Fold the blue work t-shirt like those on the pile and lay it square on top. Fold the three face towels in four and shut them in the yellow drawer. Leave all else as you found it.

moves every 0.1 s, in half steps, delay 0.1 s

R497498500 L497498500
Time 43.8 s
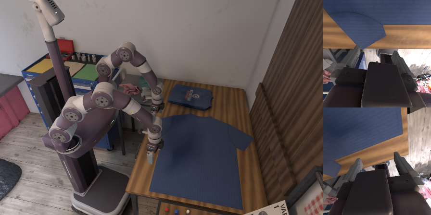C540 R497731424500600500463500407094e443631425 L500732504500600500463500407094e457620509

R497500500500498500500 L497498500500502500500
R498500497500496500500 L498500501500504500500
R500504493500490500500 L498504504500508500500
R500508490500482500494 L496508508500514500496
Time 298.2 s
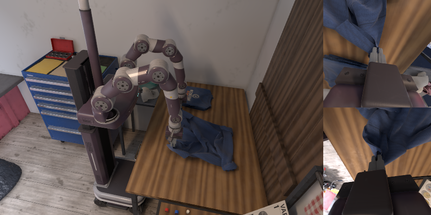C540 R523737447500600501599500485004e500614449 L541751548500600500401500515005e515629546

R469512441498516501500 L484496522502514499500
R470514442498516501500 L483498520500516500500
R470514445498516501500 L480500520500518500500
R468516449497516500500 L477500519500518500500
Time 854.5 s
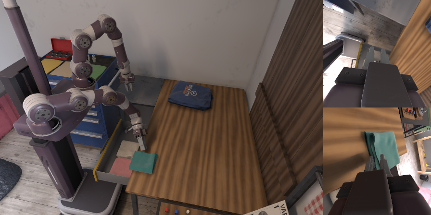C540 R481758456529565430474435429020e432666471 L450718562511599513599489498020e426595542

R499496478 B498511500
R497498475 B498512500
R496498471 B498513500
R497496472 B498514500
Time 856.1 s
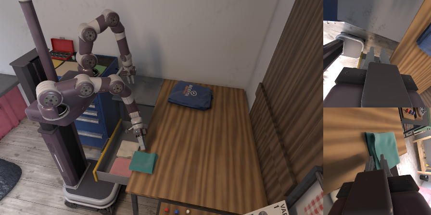C540 R482758457529565430474435428020e441657485 L450718589511599513599489498020e427595568

R496498468 B497515500
R496496468 B497515500
R496498471 B498514500
R497498472 B498514500
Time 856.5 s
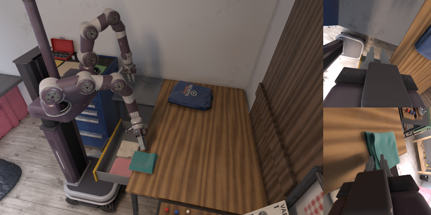C540 R481758456529565430474435429020e443655488 L450718595511599513599489498020e427595574

R498498474 B498513500
R498498474 B498512500
R498498477 B498511500
R496498478 B498510500
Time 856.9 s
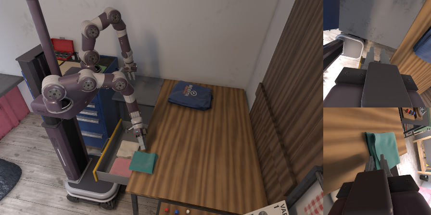C540 R482758457529566430474435429020e445655490 L450718601511599513599489498020e427595580

R497498480 B498509500
R497498482 B498508500
R498498484 B499507500
R498498487 B499506500
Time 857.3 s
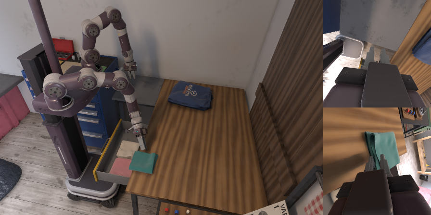C540 R481758457529565430474435429020e446654491 L450718605511599513599489498020e427595585

R497500490 B499505500
R499498491 B499504500
R498498494
B500501500
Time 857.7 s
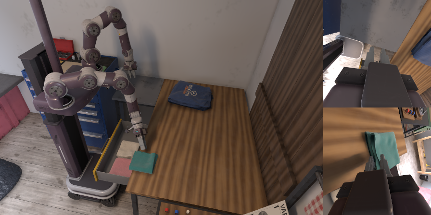C540 R481758457529565430474435429020e446654492 L450718607511599513599489498020e427595587

hold
hold
hold
hold
R494496502500498500500
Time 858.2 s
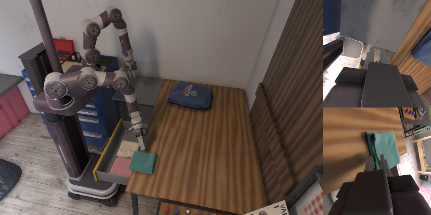C540 R481758457529565430474435429020e447654492 L450718607511599513599489498020e427595587

R490492507497496500503
R485488513497494500500
R476486518494490499500
R465484520490484500500
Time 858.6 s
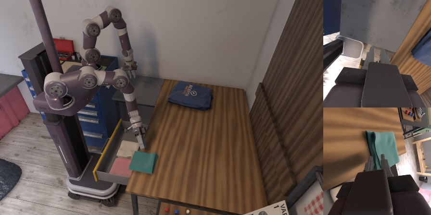C540 R480757459531565430476434429023e446653494 L450718607511599513599489498020e427595587

R456486522487478499506
R451488514484474499500
R448490506484472499504
R454494499484470499500
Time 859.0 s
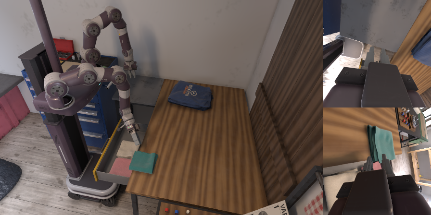C540 R471754463542558430487428432029e441652502 L450718607511599513599489498020e427595587

R460500492483470500505
R465504486482470499500
R470506480482468499504
R477508475483468500500
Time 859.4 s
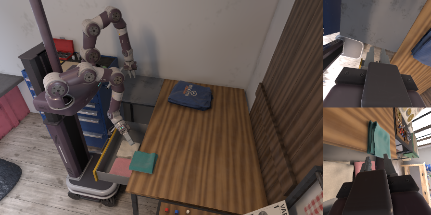C540 R462754462558549435501420441038e437658506 L450718607511599513599489498020e427595587

R482510471482468499504
R484512472482468499500
R486512471482468499504
R490514470482468499500
